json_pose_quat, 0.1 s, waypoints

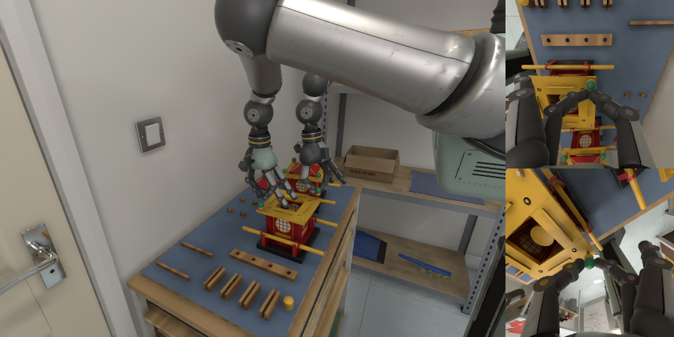R 392 -39 183, -17 4 -98, -50 -87 5, 12, tips 0 -16 144, 23 79 145, 0 14 146, -23 87 141. L 518 89 197, 0 0 -100, 100 -9 0, 0, tips 0 8 144, 23 -91 138, 0 -7 146, -23 -94 137. Base. Camera 188 670 556, 48 -79 -39, -86 -51 -5
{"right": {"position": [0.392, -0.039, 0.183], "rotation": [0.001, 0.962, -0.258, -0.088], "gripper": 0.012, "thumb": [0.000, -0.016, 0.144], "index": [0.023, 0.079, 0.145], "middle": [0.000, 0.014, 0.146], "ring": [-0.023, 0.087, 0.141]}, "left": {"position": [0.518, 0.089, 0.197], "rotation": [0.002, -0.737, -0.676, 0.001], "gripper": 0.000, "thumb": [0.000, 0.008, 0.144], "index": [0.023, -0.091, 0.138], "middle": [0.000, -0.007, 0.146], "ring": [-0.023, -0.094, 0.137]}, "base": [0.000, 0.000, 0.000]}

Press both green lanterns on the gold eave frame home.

{"right": {"position": [0.392, -0.037, 0.173], "rotation": [0.000, 0.962, -0.260, -0.088], "gripper": 0.000, "thumb": [0.000, -0.001, 0.138], "middle": [0.000, -0.009, 0.135], "ring": [-0.023, 0.090, 0.140]}, "left": {"position": [0.517, 0.090, 0.185], "rotation": [0.002, -0.737, -0.676, 0.000], "thumb": [0.000, 0.005, 0.144], "index": [0.023, -0.095, 0.135], "middle": [0.000, -0.004, 0.144], "ring": [-0.023, -0.095, 0.135]}}
